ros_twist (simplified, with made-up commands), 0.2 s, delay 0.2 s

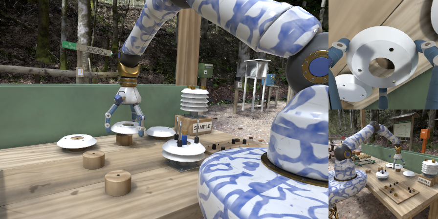R 632 63 60, 1 0 -100, 97 24 1, 116, tips 0 -69 147, 55 31 146, -56 32 147. Camera -109 438 266, 80 -57 -16, -58 -82 4

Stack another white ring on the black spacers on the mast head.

twist: {linear: {x: -0.175, y: -0.037, z: 0.147}, angular: {x: -0.01, y: -0.01, z: 0.11}}
gripper: {position: 0.101}
thumb: {thumb_x: 0.000, thumb_y: 0.000, thumb_z: 0.000}
index: {index_x: 0.000, index_y: 0.000, index_z: 0.000}
middle: {middle_x: 0.000, middle_y: 0.000, middle_z: 0.000}
